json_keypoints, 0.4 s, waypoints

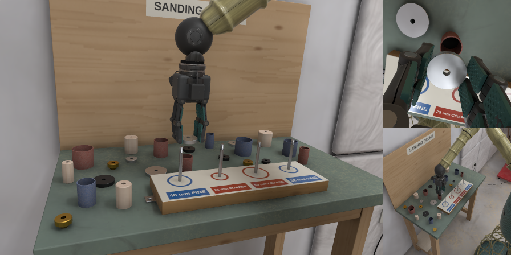R 687 -216 977, 0 0 -100, -40 -92 0, 44. Camera 198 245 1180, 69 -67 -27, -68 -73 5
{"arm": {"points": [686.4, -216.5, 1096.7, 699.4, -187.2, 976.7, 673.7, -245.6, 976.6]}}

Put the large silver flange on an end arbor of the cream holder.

{"arm": {"points": [651.7, -153.5, 1124.7, 662.4, -128.5, 1004.8, 640.7, -178.1, 1004.7]}}
